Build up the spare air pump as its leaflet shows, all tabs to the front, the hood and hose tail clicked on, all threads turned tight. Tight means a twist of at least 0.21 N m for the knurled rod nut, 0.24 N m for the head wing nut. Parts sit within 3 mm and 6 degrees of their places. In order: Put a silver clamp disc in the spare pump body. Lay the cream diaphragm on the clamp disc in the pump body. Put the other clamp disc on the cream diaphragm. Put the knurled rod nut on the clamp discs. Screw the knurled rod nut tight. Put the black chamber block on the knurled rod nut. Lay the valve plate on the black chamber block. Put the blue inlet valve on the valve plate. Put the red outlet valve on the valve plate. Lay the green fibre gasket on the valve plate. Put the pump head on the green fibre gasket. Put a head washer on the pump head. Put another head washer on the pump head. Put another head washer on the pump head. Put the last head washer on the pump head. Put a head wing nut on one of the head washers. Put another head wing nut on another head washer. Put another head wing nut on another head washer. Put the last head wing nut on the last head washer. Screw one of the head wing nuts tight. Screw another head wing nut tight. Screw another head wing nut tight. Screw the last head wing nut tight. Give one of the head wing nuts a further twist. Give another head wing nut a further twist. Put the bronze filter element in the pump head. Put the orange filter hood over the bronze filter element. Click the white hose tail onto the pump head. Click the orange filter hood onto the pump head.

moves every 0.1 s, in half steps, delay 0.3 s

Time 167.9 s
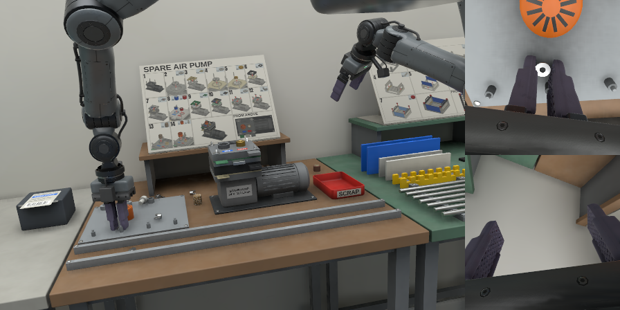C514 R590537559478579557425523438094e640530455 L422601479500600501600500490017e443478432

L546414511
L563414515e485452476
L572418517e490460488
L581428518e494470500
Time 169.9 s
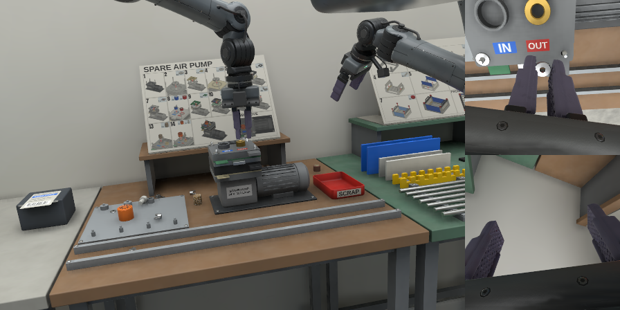C514 R590537560478579557425523438094e640530455 L508554500500600500600500490017e453456463

L500502500
hold
hold
L498504501
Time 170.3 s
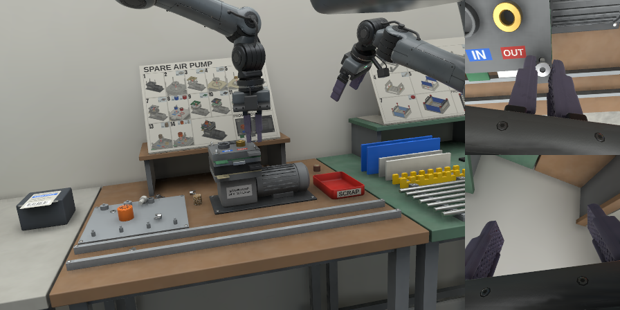C514 R589537559478579557425523438094e640530455 L513557501500600500600500491017e456459466

L498508501
L500510500
L500512500
L501514502
L501512502
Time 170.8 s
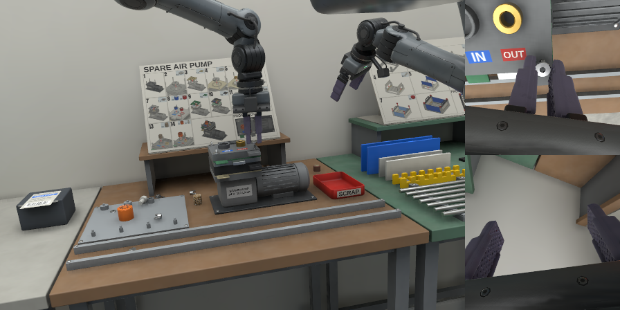C514 R589537559478579557425523438094e640530455 L513558501500600500600500491017e457459466

L500510500
L500508500
L500504500
hold
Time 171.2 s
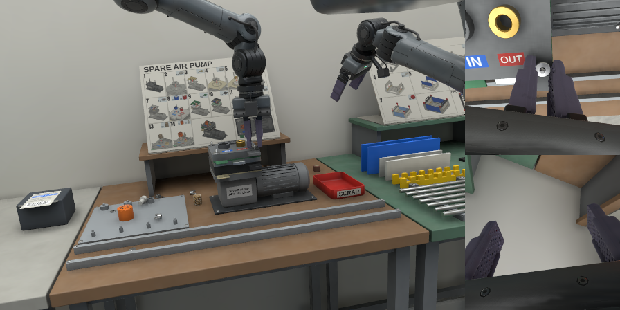C514 R589537559478579557425523438094e640530455 L513561502500600500600500491017e457461466

hold
L500500500500500500510
L500500500500500500509
hold
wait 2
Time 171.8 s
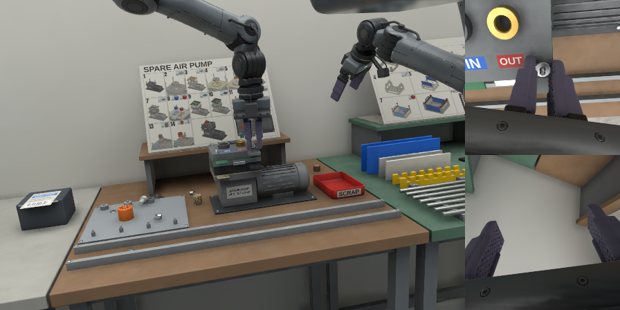C514 R589537559478579557425523438094e640530455 L513562502500600500600500491017e457461466

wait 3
L500492500
L500486500
L500482500
L500484500
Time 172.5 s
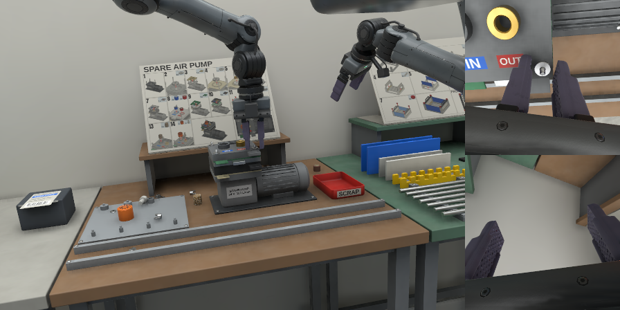C514 R589537559478579557425523438094e640530455 L513562501500600500600500491026e457461466

L500490500
hold
hold
hold
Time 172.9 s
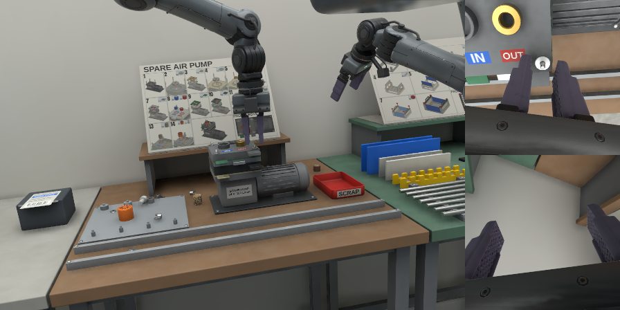C514 R589537559478579557425523438094e640530455 L513558502500600501600500490026e457459466

B500502496
B501507483
B503514467
B505521452
B506525441
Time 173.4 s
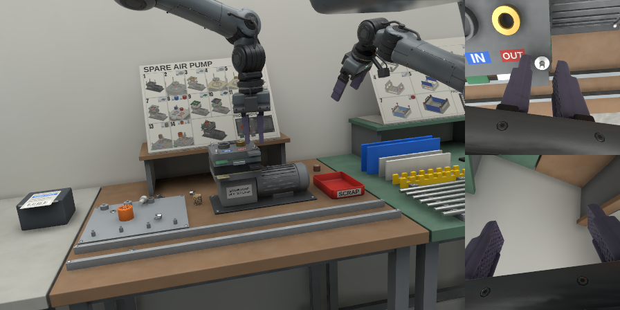C514 R590537559478579557425523438094e640530454 L513558502500600501600500490026e456459466

B506527436
B506526437
B506524443
B504519455
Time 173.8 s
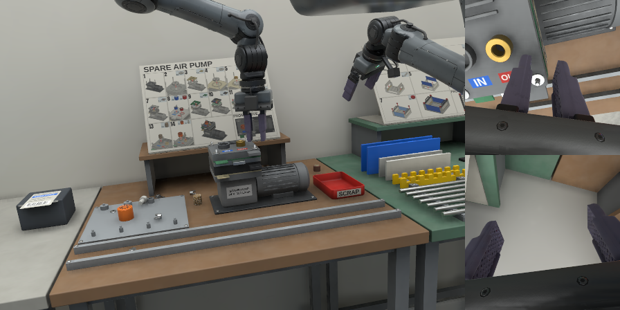C514 R599537554486579559417523449094e634530443 L515558508500600500597500477026e454459481

B502513470
B501505487
hold
hold
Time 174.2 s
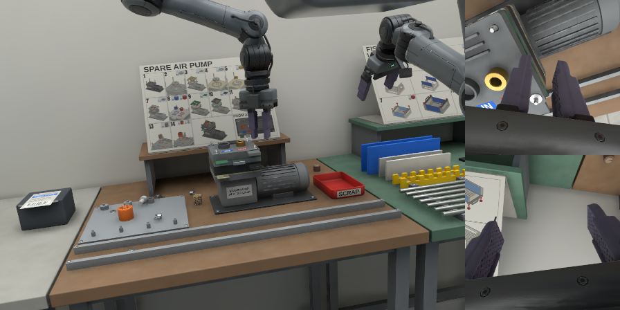C514 R610537546497579561409523465094e624530431 L519558515500600500591500459026e454459499

hold
hold
hold
L490492501500502500507
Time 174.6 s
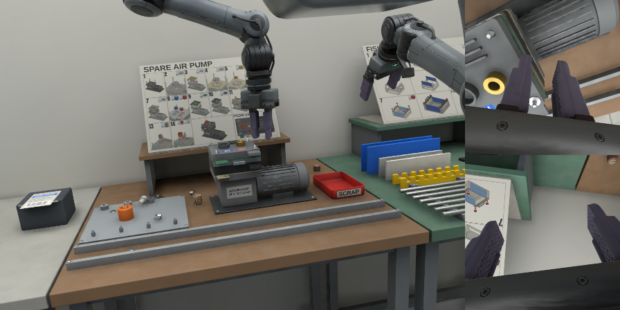C514 R611537545498579561409523466094e624530429 L520558516500600501591500458026e454459501

L474486501
L445480500500504500500
L418476496500506500500
L398480495500506500500
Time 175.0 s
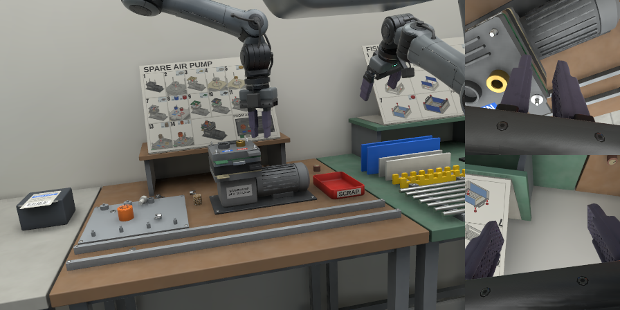C514 R611537545498579561409523466094e624530429 L518557516500600501590500457026e454459501

L393486494
L393492494499504498500
L391498496500504500500e434480425
L390504497500504500500
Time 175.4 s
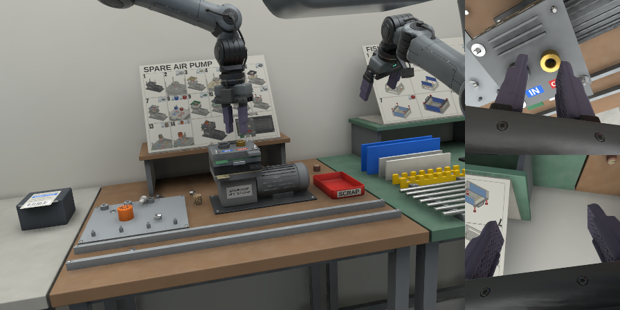C514 R611537545498579561409523466094e623530429 L502553515500600501589500454033e440454491

L390508494498504501500
L390514494498504501500
L393520494500504500500
L393526494500504500500
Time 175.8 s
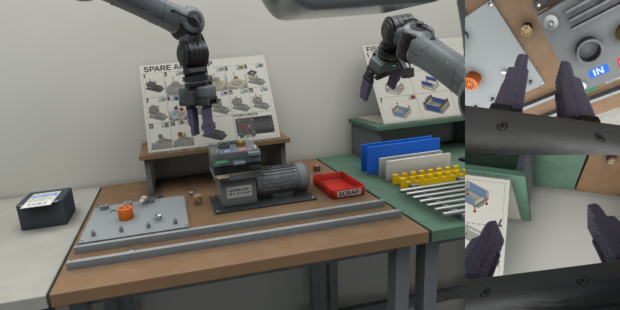C514 R611537545498579561409523466094e623531430 L475552514501600500587499451033e425451474

L395530495500504500500e481502453
L397536496501504502500e486502462
L400542496501504502500e492508475
L404550495500504500500e495514485
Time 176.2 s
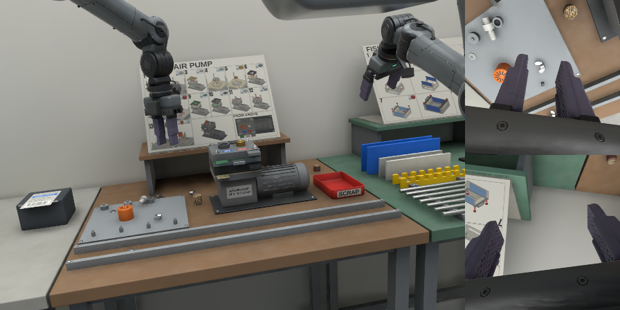C514 R611537545498579561409523466094e623531430 L451557512501600500586499449033e417451460

L410558496500504500500e500518497
L414564497501504502500e504524505
L422572498501504502500e510528518
L434578496500504500500
